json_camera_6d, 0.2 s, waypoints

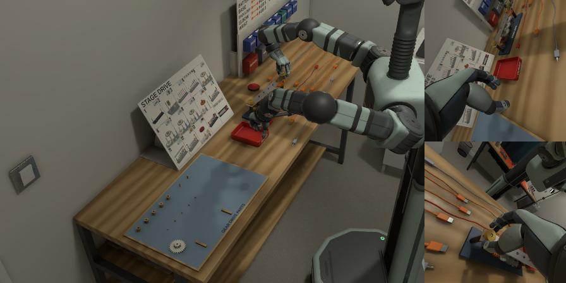R 316 -302 2147, 6 79 61, 59 46 -66, 30, tips 13 18 104, 20 60 105, 5 61 106, -8 34 55. L 178 -35 1757, 6 79 61, 36 56 -75, 36, tips 13 -15 104, 20 -63 105, 6 -64 105, -9 -34 56. Base. Camera 1203, -7 -79 -62
{"right": {"position": [0.316, -0.302, 2.147], "rotation": [0.802, -0.407, 0.436, 0.594, 0.465, -0.657], "gripper": 0.030, "thumb": [0.013, 0.018, 0.104], "index": [0.020, 0.060, 0.105], "middle": [0.005, 0.061, 0.106], "ring": [-0.008, 0.034, 0.055]}, "left": {"position": [0.178, -0.035, 1.757], "rotation": [0.932, -0.266, 0.246, 0.357, 0.556, -0.750], "gripper": 0.036, "thumb": [0.013, -0.015, 0.104], "index": [0.020, -0.063, 0.105], "middle": [0.006, -0.064, 0.105], "ring": [-0.009, -0.034, 0.056]}, "base": [0.000, 0.000, 0.000]}

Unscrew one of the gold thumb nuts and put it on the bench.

{"right": {"position": [0.316, -0.302, 2.147], "rotation": [0.816, -0.397, 0.421, 0.574, 0.473, -0.668], "gripper": 0.030, "thumb": [0.013, 0.017, 0.104], "index": [0.020, 0.060, 0.105], "middle": [0.005, 0.061, 0.106], "ring": [-0.008, 0.034, 0.055]}, "left": {"position": [0.177, -0.034, 1.757], "rotation": [0.932, -0.267, 0.246, 0.357, 0.557, -0.750], "gripper": 0.036, "thumb": [0.013, -0.015, 0.104], "index": [0.020, -0.064, 0.105], "middle": [0.006, -0.063, 0.105], "ring": [-0.009, -0.034, 0.055]}, "base": [0.000, 0.000, 0.000]}
